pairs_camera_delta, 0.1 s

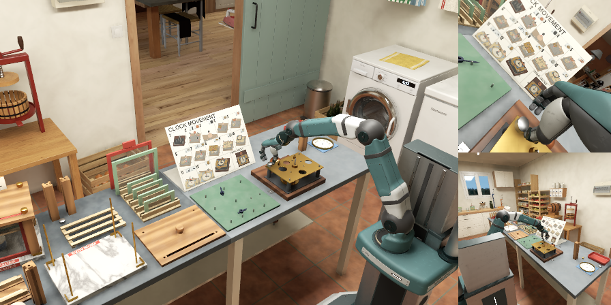R 180 36 1989, -3 85 53, -68 -40 61, 33, tips 8 21 124, 21 70 125, 4 70 125. Base. Camera 1186, 3 -85 -53

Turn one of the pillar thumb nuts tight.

position x=-20 y=+9 z=-16 rotation rx=+0.1 ry=-2.1 rz=-1.3 grip=-2 thumb thumb_x=+9 thumb_y=+2 thumb_z=+0 index index_x=+0 index_y=+0 index_z=+0 middle middle_x=+0 middle_y=+0 middle_z=+0 | base forward=+0 left=+0 turn_left=+0.0
